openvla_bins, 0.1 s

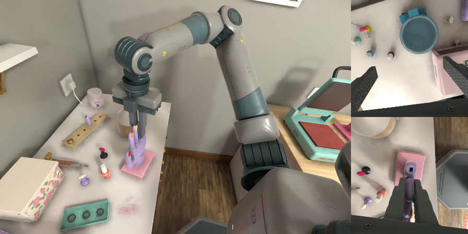R -124 50 540, -12 73 67, 94 31 -17, 15. L -377 361 21, -12 73 67, 20 -64 74, 128. Base. Camera 593, 12 -73 -67

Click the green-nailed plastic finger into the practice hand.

128 131 130 128 128 128 0 128 128 128 128 128 128 255 128 128 128
